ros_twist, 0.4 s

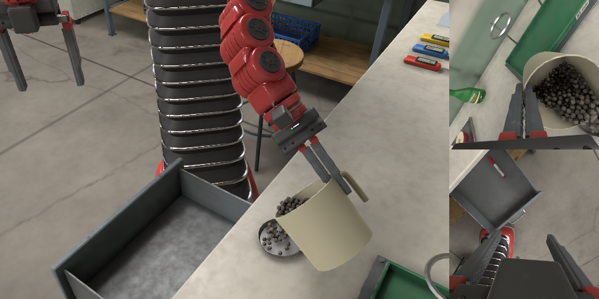R 645 -321 499, 0 0 -100, 0 -100 0, 80. L 846 124 362, 64 47 -61, 8 -83 -55, 3. Camera 1273 -143 840, -75 13 -64, 18 98 0

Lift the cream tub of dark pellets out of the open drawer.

right_twist: {linear: {x: 0.001, y: 0.001, z: 0.000}, angular: {x: 0.00, y: 0.00, z: 0.00}}
right_gripper: {position: 0.080}
left_twist: {linear: {x: -0.032, y: -0.027, z: -0.024}, angular: {x: -0.23, y: 0.24, z: 0.00}}
left_gripper: {position: 0.000}
